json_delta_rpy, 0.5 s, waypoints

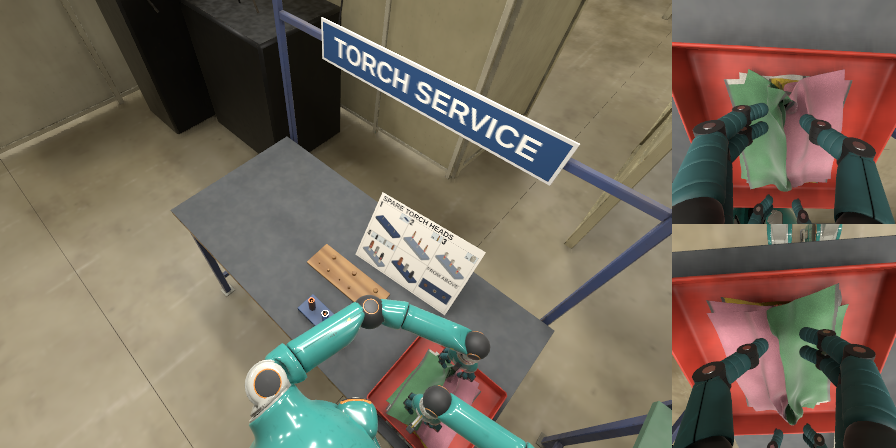R 302 -92 935, 1 0 -100, 1 100 0, 34, tips 0 -26 146, 12 25 147, -12 25 146. L 484 -87 940, 0 -1 -100, -1 -100 1, 34, tips 0 26 146, 12 -25 147, -12 -25 147. Base. Camera 5 -29 2166, 41 41 -82, 70 -71 0

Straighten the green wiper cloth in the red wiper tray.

{"right": {"position": {"x": -1.1, "y": 9.3, "z": 41.6}, "rotation": {"roll": -0.1, "pitch": 0.2, "yaw": 0.0}, "thumb": {"thumb_x": 0.0, "thumb_y": -0.3, "thumb_z": 0.0}, "index": {"index_x": 0.0, "index_y": 0.3, "index_z": 0.0}, "middle": {"middle_x": 0.0, "middle_y": -0.1, "middle_z": -0.1}}, "left": {"position": {"x": 0.6, "y": 2.3, "z": 36.7}, "rotation": {"roll": 0.0, "pitch": 0.1, "yaw": 0.0}, "grip": 0.28, "thumb": {"thumb_x": 0.0, "thumb_y": -0.2, "thumb_z": -0.1}, "index": {"index_x": 0.0, "index_y": -0.6, "index_z": -0.1}, "middle": {"middle_x": 0.0, "middle_y": -0.6, "middle_z": 0.0}}}
